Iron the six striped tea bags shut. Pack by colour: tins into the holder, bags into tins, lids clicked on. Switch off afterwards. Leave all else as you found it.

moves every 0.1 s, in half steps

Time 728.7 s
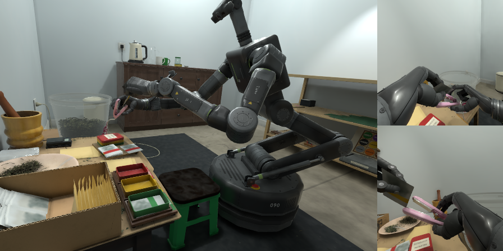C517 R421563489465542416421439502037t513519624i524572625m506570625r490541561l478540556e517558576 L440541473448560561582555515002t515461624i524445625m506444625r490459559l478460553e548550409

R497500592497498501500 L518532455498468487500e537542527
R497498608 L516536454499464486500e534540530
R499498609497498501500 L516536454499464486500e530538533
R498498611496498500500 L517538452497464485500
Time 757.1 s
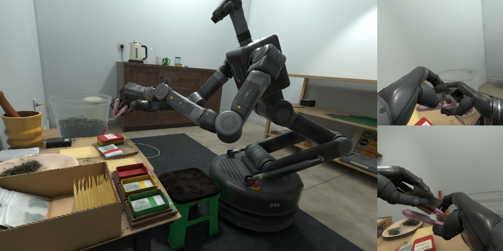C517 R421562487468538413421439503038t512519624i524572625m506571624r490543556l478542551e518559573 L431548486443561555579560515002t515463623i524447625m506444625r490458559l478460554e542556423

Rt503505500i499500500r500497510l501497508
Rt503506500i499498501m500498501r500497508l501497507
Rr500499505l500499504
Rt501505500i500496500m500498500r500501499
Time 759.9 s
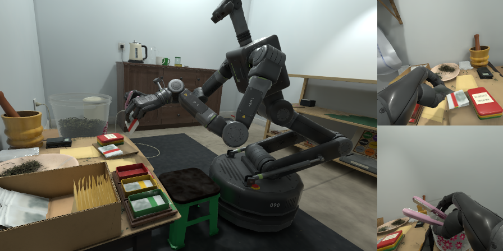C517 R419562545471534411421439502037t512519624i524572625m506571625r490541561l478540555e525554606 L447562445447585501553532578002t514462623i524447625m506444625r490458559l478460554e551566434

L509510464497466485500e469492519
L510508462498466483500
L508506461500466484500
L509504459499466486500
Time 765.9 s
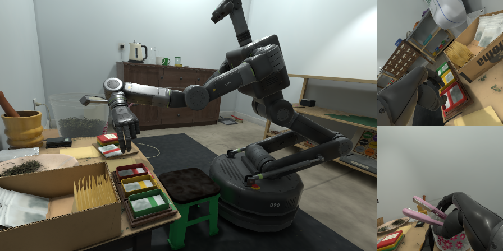C517 R419562545471534411421439502037t512519624i524572625m506571625r490541561l478540555e525554606 L454573404521597486456522587023t515472624i524434625m506434625r490460566l479461559e510535447

L486472529504528502500t500509500
L482488536505534503500t500506500
L481494540505536503500
L478500540505536503500
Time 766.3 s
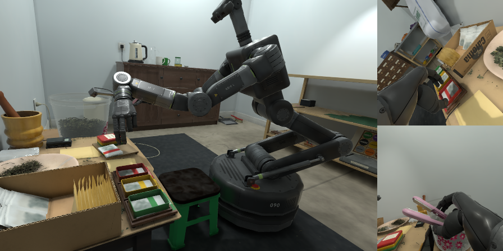C517 R419562545471534411421439502037t512519624i524572625m506571625r490541561l478540555e525554606 L449570412515598485478518596038t515480624i524427625m507427625r490460566l479461559e514541449

L479500539505536503500
L478500540505536503500
L478500540505534503500
L477500542504536505500
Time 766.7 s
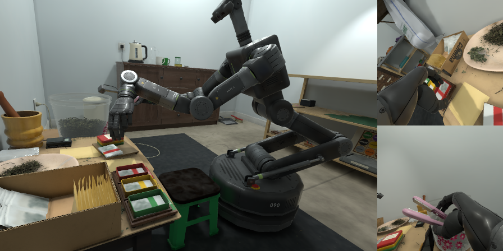C517 R419562545471534411421439502037t512519624i524572625m506571625r490541561l478540555e525554606 L444570420509598485504515599038t515480624i524427625m507427625r490460566l479461559e517546452

L478502540506536506500
L478502540507536504500
L477500542505536503500
L477500542505536503500
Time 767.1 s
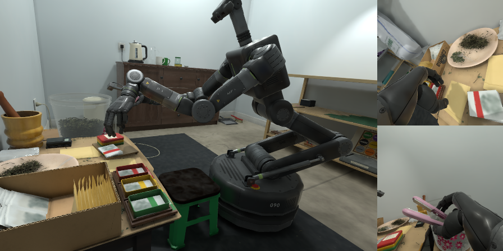C517 R419562545471534411421439502037t512519624i524572625m506571625r490541561l478540555e525554606 L438570429503599487530511595038t515480624i524427625m507427625r490460566l479461559e520549454

L478502540505536503500
L477506542507536504500
L477510542507534504500e506508497
L473514545507534504500e504504484
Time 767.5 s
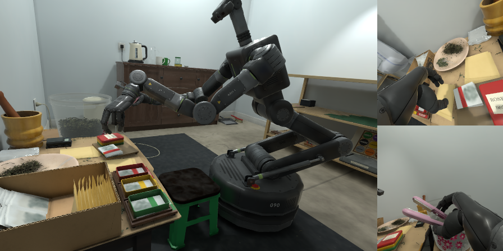C517 R419562545471534411421439502037t512519624i524572625m506571625r490541561l478540555e525554606 L433571439498600492554508584038t515480624i524427625m507427625r490460566l479461559e521551455

L473520545504534505500e503500474
L481518535504526505500e502498476
L487514523504518502500e501498485
L494508511e499498493
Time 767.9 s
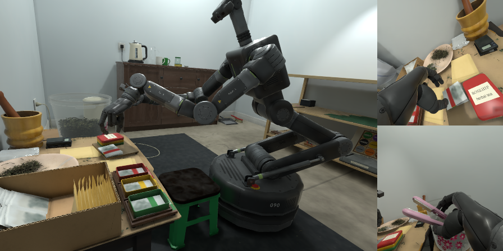C517 R419562545471534411421439502037t512519624i524572625m506571625r490541561l478540555e525554606 L428575445496600494567507574038t515480624i524427625m507427625r490460566l479461559e522551450

hold
hold
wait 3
L500502500500502500500
L501502498
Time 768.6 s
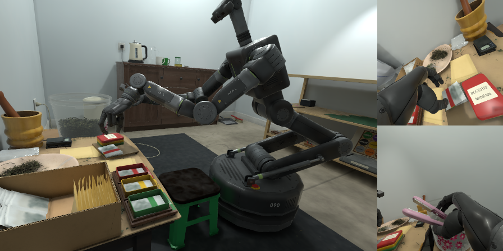C517 R419562545471534411421439502037t512519624i524572625m506571625r490541561l478540555e525554606 L428575446495600495568507573038t515480624i524427625m507427625r490460566l479461559e522551450

hold
hold
hold
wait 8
L494536506502498501500e499496490
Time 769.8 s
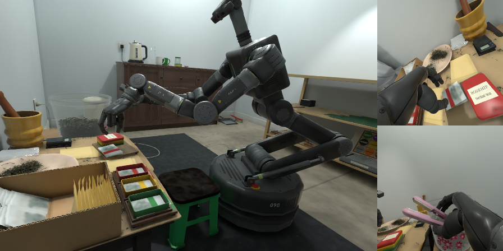C517 R419562545471534411421439502037t512519624i524572625m506571625r490541561l478540555e525554606 L428575446495600495568507573038t515480624i524427625m507427625r490460566l479461559e522551450

L490572510e500498496
L491580509e502502505
L495560509503500499500
L498544504
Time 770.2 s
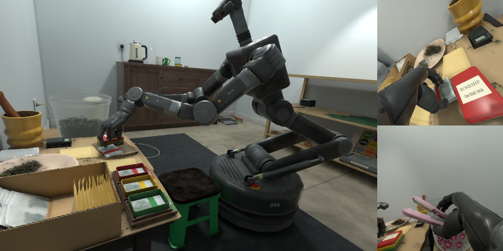C517 R419562545471534411421439502037t512519624i524572625m506571625r490541561l478540555e525554606 L426590447496600496567505574038t515480624i524427625m507427625r490460566l479461559e522551450

L500532500
L502518501
L502506501499500502500t500498500i500502500m500502500
L504502502t501495500i500501500
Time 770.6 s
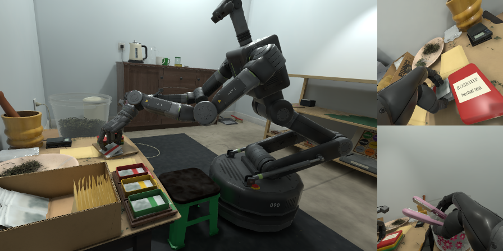C517 R419562545471534411421439502037t512519624i524572625m506571625r490541561l478540555e525554606 L426593448495600496567506574037t515479624i524428625m506427625r490460566l479461559e523551451

L504502502499500502500t500497500i500501500
L505502503496500503500
L505502503496500503500t500495499i500503500m500503500r500500499l500499499
L505500503496500503500t500497500i500504500m500505500r500500501l500499500
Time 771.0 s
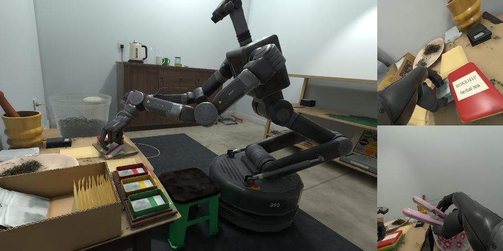C517 R419562545471534411421439502037t512519624i524572625m506571625r490541561l478540555e525554606 L426593448494600493567509574030t515475624i524429625m506429625r490460565l478461559e524553451

L504500502497500505500t500496500i500504500r500500501
L504500505494500506500i500504500m500505500r500500501
L506500506494500506500t500497500i500504500m500505500
L506500506492500507500t500496500i500504500m500505500
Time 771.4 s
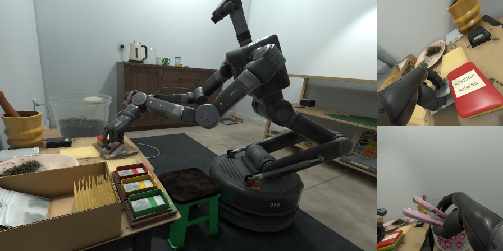C517 R419562545471534411421439502037t512519624i524572625m506571625r490541561l478540555e525554606 L427593449490599489567515573022t515472624i524434625m506435625r490460566l478461559e525554451

L507502504491500509500t500499500i500502500m500501500
Lt500496499i500502500m500502499r500500499
Lt500499500m500501500r500499500
L500500500t500497499m500502499r500500499
Lt500492498i499504499m500504499r500500498l501500498
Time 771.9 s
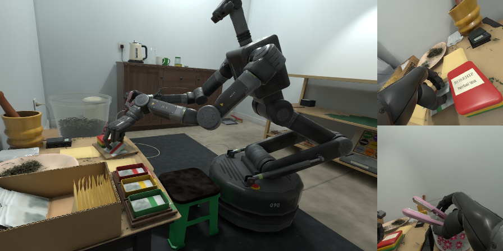C517 R419562545471534411421439502037t512519624i524572625m506571625r490541561l478540555e525554606 L428593449487598486566519573018t515470624i524436625m507437625r490460566l478460559e527556451

Lt500499500i500501500m500501500r499500500l501500500
Lt500498500i500501500m500501500r499500500
Lt501495499i500504499m500503499r500499498l500500499
Lt500502500i500499500m500499500r500500501l500500501
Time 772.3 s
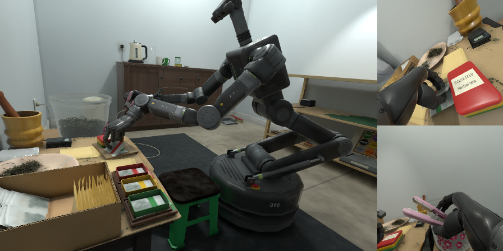C517 R419562545471534411421439502037t512519624i524572625m506571625r490541561l478540555e525554606 L428593449487598486566519573014t515467624i523437625m507438625r490460565l479460559e527556451

Lt500503501i500500501m500499501
Lt499505502i500499501
Rt501506499i500499499m500499500
Lt500500501
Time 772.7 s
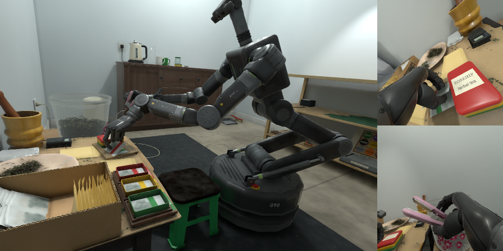C517 R419562545471534411421439502037t512519624i524572625m506571625r490541561l478540555e525554606 L428593449487598486566519573017t515470625i524437626m507437626r490460566l479461560e527556451

Lt500499499
hold
Li500501499
hold
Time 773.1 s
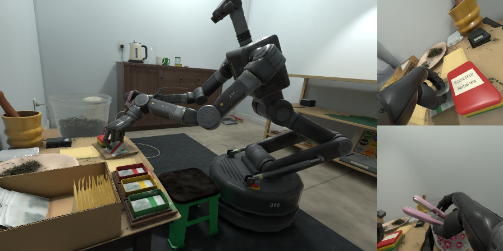C517 R419562545471534411421439502037t512520624i524573625m506571625r490541561l478540555e525554606 L428593449487598486566519573016t515469624i524437626m507437626r490460566l479461560e527556451

hold
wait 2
Li501500500
Lm499500499
hold
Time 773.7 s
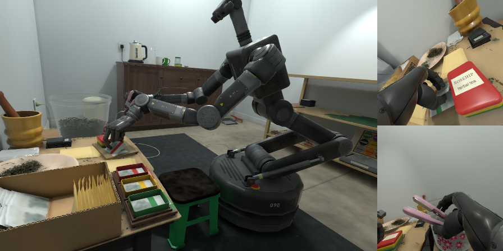C517 R419562545471534411421439502037t512520624i524573625m506571625r490541561l478540555e525554606 L428593449487598486566519573016t515469624i524438625m506437625r490460566l479461560e527556451

Lt500500501
Li499500500
hold
hold
Lm501500501
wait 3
L502502501503500499500t500502499i500498500m500498499
L504502502504500497500
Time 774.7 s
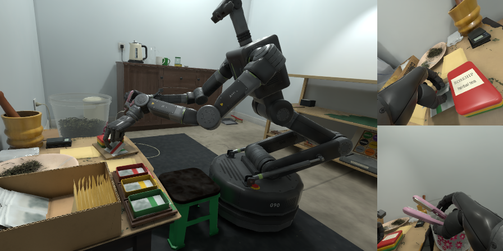C517 R419562545471534411421439502037t512520624i524573625m506571625r490541561l478540555e525554606 L428593450487598487566519573017t515469625i524437625m507437625r490460566l479461560e527556451

L504500502505500496500t501505499i500496500m500496499
L504500502505500496500t501505500m500497500
L504500502504500497500t500505500i500495500m500496500
L505500503504500497500m500497501
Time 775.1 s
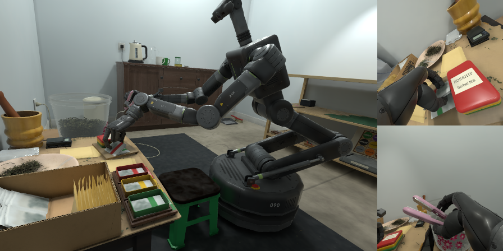C517 R419562545471534411421439502037t512520624i524573625m506571625r490541561l478540555e525554606 L428593450490599490567515573026t516474624i524433625m507433625r490460566l479461560e526555451

L505500503504500497500t499503500i500496500m500496500
L505502503502500496500t500503500i500497500
L504502505502500496500t500504500i500497500m500496500
L503500504i500497500
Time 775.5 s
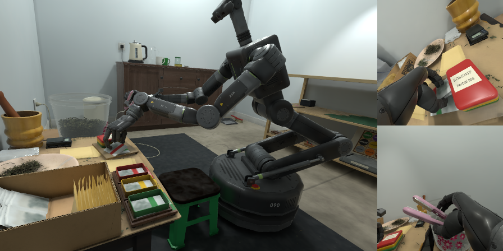C517 R419562545471534411421439502037t512520624i524573625m506571625r490541561l478540555e525554606 L429593451492599492567511574034t515477624i524428625m507428625r490460566l479461560e526555452

L504500502503500499500t500504500i500496500m500496500
L504500502
Lm500498500
L502500501
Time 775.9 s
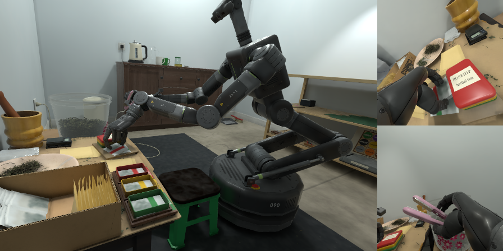C517 R419562545471534411421439502037t512520624i524573625m506571625r490541561l478540555e525554606 L430593452493599493567510574041t515481624i524424625m507425625r490460566l479461560e526555452

hold
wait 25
L499500497506500494500i500501500
L497500496507500492500t500498500
L499502497500502500500t501494500i500503500m500503500r500500498l500500499
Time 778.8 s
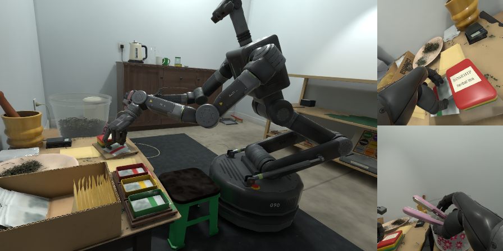C517 R419562545471534411421439502037t512520624i524573625m506571625r490541561l478540555e525554606 L429593451496600496567506574041t515481624i524425625m507425625r490460566l479461560e525554452

L502506501493502505500t500501500i500499500m499500500r501500500l500501500
L501506498499500502500t500496500i500503500m500503500r500500499l500500499
L499504497508500493500t500501500i500501500r500500501l501500500
L499504497508500493500t500497500i500502500m500502500r499500500
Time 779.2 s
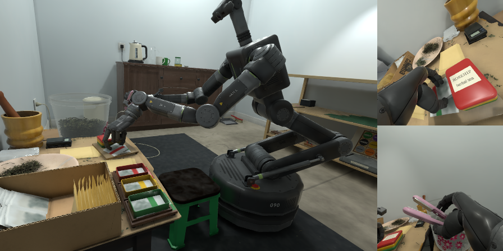C517 R419562545471534411421439502037t512520624i524573625m506571625r490541561l478540555e525554606 L429594451496600496568506573035t515478624i524427625m506427625r490460566l478461559e525554452

Lt501492499i500504499m500504499r500499498l500500498
Lt500501500i500501500m500500501r500500501l500500501
Lt500503501r500500501l500500501
Lt499506501i500498501
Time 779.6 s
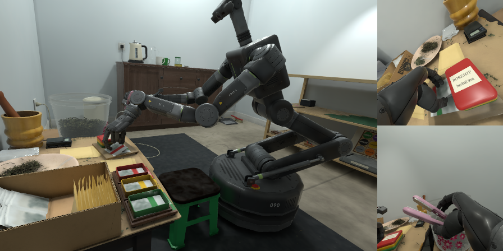C517 R419562545471534411421439502037t512520624i524573625m506571625r490541561l478540555e525554606 L429594451497600497568504573033t515477624i524429625m506428625r490460566l479461559e525554452

Lt500504501
Lt500503501
hold
Lt500502500m500499500
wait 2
Ri500498500m500497499
Lt500501500
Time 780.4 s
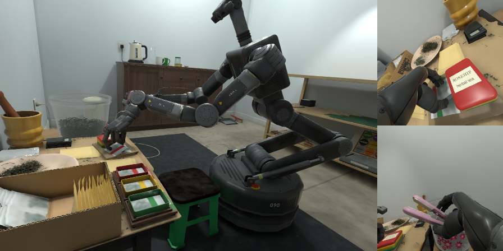C517 R419562545471534411421439502037t512520624i524572625m506571625r490541561l478540555e525554606 L429594451497600497568504573038t515480625i524427626m506427625r490460566l478461560e525554452

hold
hold
Lt501500500
Lm499500500
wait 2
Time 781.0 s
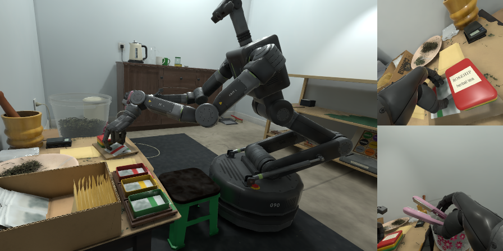C517 R419562545471534411421439502036t512520624i524572625m506570625r490541561l478540555e525554606 L429594451497600497568504573037t515480624i524427626m506427625r490460566l478461560e525554452

hold
Lt500499500
Lm501500500
Lm501500499
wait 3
Lm500500501
hold
Lt500499500i500501499
hold
Li500501500
L504502502497500501500t500495499i500502500m500502499r500500499l500500499
L505502503496500503500t500497500m500503500r501500500l501500500
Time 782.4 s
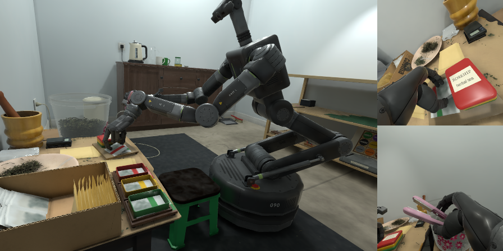C517 R419562545471534411421439502036t512520624i524572625m506570625r490541561l478540555e525554606 L429594452497600496568505573034t515477624i524429625m506428625r490460566l478461559e525554452

L505502503496500503500t500498500i500501500m500501500
L505502503495500504500t501495500i500502500m500503500r500500499l500500499
L505502503495500504500t501489497i499505499m500506498r499500497l500500497
L507502504495500504500t501487497i499507499m500507498
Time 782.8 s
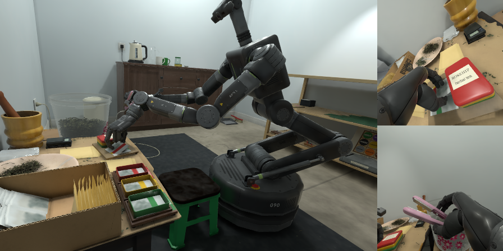C517 R419562545471534411421439502036t512520624i524572625m506570625r490541561l478540555e525554606 L430594452494600493568509573023t516470623i523432625m506432624r490460564l479461558e526555452

L505502503494500506500t501489497i499506499m500506498r500500497l501499497
L506500506493500508500i500504499m500504499r500500497
L506500506491500509500t500495499i500504499m500504499l501499498
L504500505491500509500r500500497l500500498
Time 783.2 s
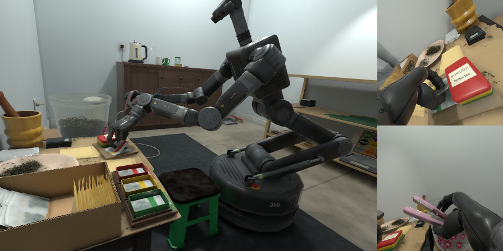C517 R419562545471534411421439502036t512520624i524572625m506570625r490541561l478540555e525554606 L431593453489599487567517572011t516463621i523437624m506437623r490460561l479460555e528557452

Lt500496500i500503500m500503500l500500498
Lt500496499i500503500m500503500r500499497l500500498
Lt500495499i500503500r500499497l500499498
Lt500495499i500504500m499504500l500499498
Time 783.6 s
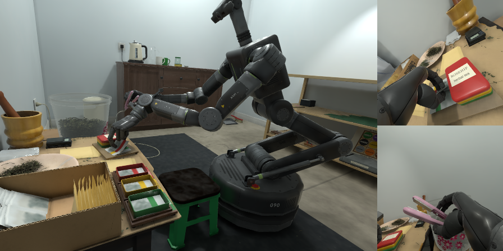C517 R419562545471534411421439502036t512520624i524572625m506570625r490541561l478540555e525554606 L431593453488598486567519572007t516461622i523439624m507439623r490459558l478459552e529558452

Lt500495499r500499498
Lt500494498i499504499m500504499l500499499
L503502499t500495499r500499499
Lt500497499i500502499m500503499r499498499
Lt500499500i500501500m500501500
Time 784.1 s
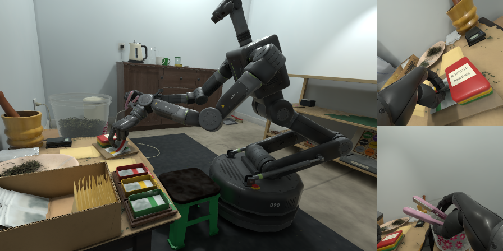C517 R419562545471534411421439502036t512520624i524572625m506570625r490541561l478540555e525554606 L431593453488598486567519572005t516461622i523441624m506440624r490458556l478458551e529558452

Lt500501501i500500501m500500501r500499500
Lt500502501i500499501r500500502l501501501
Lr500501503l501501502
Lr500501504l501502503
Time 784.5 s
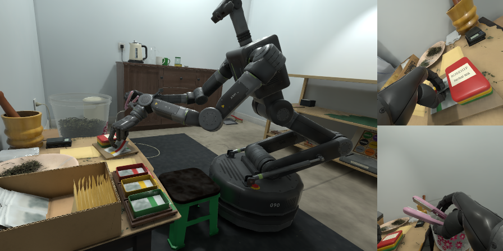C517 R419562545471534411421439502036t512520624i524572625m506570625r490541561l478540555e525554606 L431593453488598486567519572009t516464623i523440625m506440625r490457557l478459552e529558452

Lt499501500r500501504l500501503
Lr500501503l500501503
Lt499502500r500501503l500501503
hold
Lr500501502
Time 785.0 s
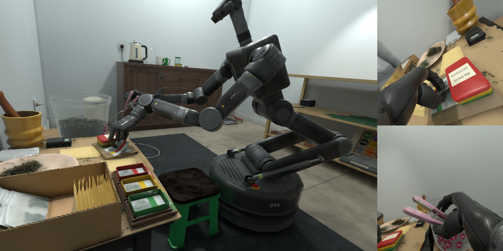C517 R419562545471534411421439502036t512520624i524572625m506570625r490541561l478540555e525554606 L431593453488598486567519572011t515466623i523440625m506440625r490460563l478461557e529558452

Ll501500501
Lr500500501
Lr500500501
Lm500500501l500500501
Lt500500501
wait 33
L497498496512500491500r500500501
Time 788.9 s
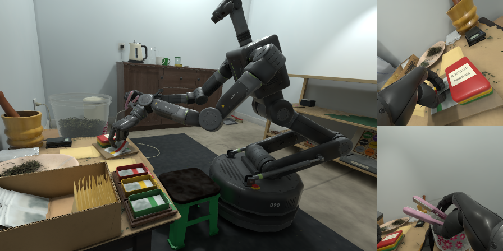C517 R419562545471534411421439502036t512520624i524572625m506570625r490541561l478540555e525554606 L431593453488598486567519572011t515466624i523440625m506440626r490460564l479461558e529558452

L495492493523500479500t500501500l500500501
L491490491528500474500t500502500i501498500m500499500r500500501
L491488491524500477500t501500500i501500500m500501500r500500501
L495490493508500493500t500499500
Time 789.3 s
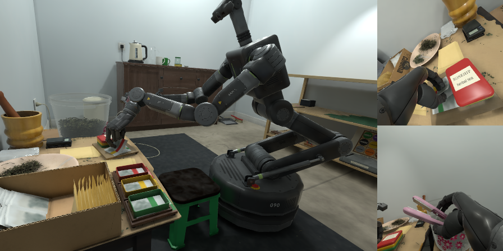C517 R419562545471534411421439502036t512520624i524572625m506570625r490541561l478540555e525554606 L430591452504600504568495573013t515467624i524439625m506439626r490460566l478461559e523552452

L497492496490500510500t500497500i500502500m500503500
L503498499478500520500t500497499i499500500m500502499
L502496501475500525500t500494498i499502499m500503498r500500498l501500498
L504498502474500527500m500503499r500500497e525522491
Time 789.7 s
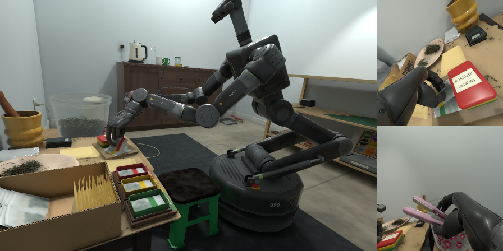C517 R419562545471534411421439502036t512520624i524572625m506570625r490541561l478540555e525554606 L430590451493599491567511573007t515463624i523440625m506442625r490460566l479461559e526555452

L504498505473500528500t500496499i500502500l501500497
L504500505472500526500r500500497
L506502506472500526500r500500497l500500498
L505502503472500526500l500499498
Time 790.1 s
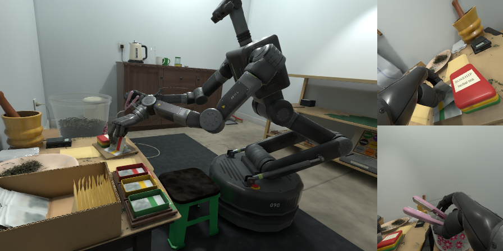C517 R419562545471534411421439502036t512520624i524572625m506570625r490541561l478540555e525554606 L429589452474592471562539568003t515461623i523442625m506444625r490460562l479461556e531559451

L505504503475500525500r500499498
L504502502484500516500i500501500l500499499
Lr500499499l500499499
Lr500499499
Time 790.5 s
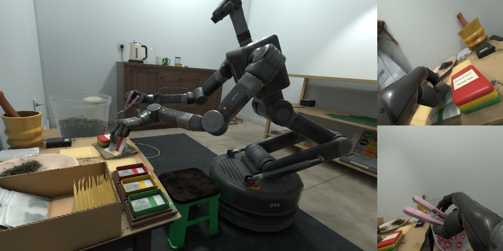C517 R419562545471534411421439502036t512520624i524572625m506570625r490541561l478540555e525554606 L430589452464584460557554562003t515461623i523442625m506444625r490459560l479459554e533561451

L500502500t500498500
hold
Li500501499m500502499
Li500502499
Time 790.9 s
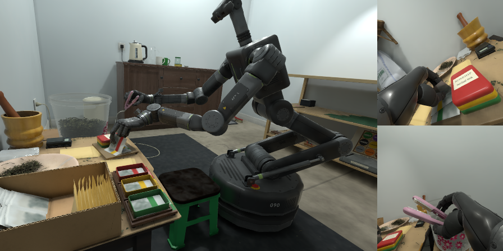C517 R419562545471534411421439502036t512520624i524572625m506570625r490541561l478540555e525554606 L430589452464584460557554562002t515461623i523442625m507444625r490458559l479459554e533561451

Lt500497499
hold
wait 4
L503478499502504501500
L503454499504508502500
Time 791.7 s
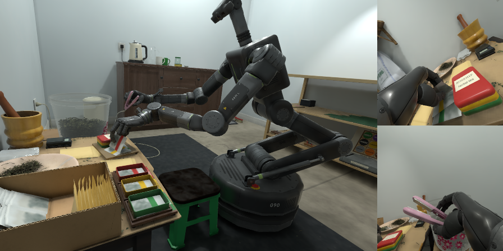C517 R419562545471534411421439502036t512520624i524572625m506570625r490541561l478540555e525554606 L430586452463585462558553561002t515460623i524443625m507444625r490458559l479459554e534561451

L504440500506512506500
L507440504509518505500e512502461
L511438509512526507500e518502451
L514434512514532508500e522500448
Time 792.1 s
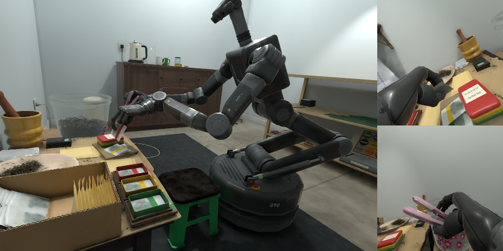C517 R419562545471534411421439502036t512520624i524572625m506570625r490541561l478540555e525554606 L431575453456585472564552557002t515460623i524443625m507444625r490458559l479459554e537562443

L516432513516534509500e521498450
R501500494 L515432515516532509500e518494451
R501500464 L515434515516532509500
R503500433 L515432515515534510500
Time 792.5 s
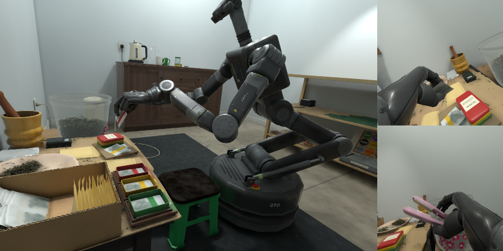C517 R419562540471534411421439502036t512520624i524572625m506570625r490541561l478540555e524555605 L433558458445583497574551544002t515460623i524443625m507444625r490458559l479459554e541560432

R502500417 L516436516515534510500
R503500415500502500500 L517440519516534509500
R503500415 L518446521516534509500
R504502418 L518454521516534509500
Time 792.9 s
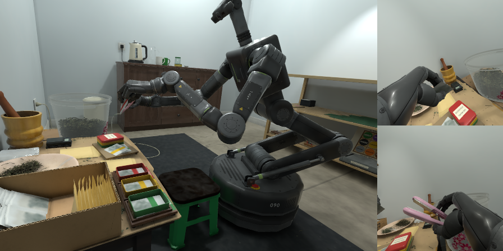C517 R419562524471534411421439502036t512520624i524572625m506570625r490541561l478540555e522557597 L436547462441579517579552532002t515460623i524443625m507444625r490458559l479459554e544557423

R502500417 L518462521516534509500e511476451
R502500417 L517466523516532509500e510472453
R502500417 L518468526516532509500e510474457
R502500417 L520468527516534509500
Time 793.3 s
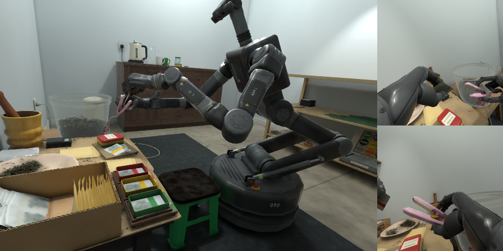C517 R420562504471534411421439502036t512520624i524572625m506570625r490541561l478540555e520559585 L440537469444571542582555517002t515460623i524443625m507444625r490458559l479459554e546552414

R503502415 L520472527516534509500
R503500420 L520472527516534509500
R504500438 L515478522512526507500
R502500460 L510486515509516505500
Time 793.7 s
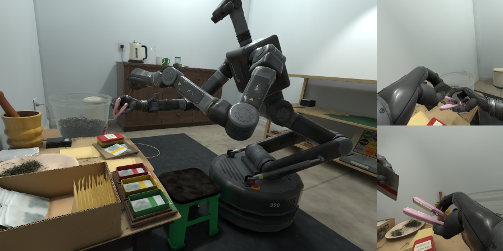C517 R421562488471534411421439502036t512520624i524572625m506570625r490541561l478540555e518559573 L444532475451563560581558505002t515460623i524443625m507444625r490458559l479459554e547546406

R501500482 L505494507504508502500
hold
hold
hold
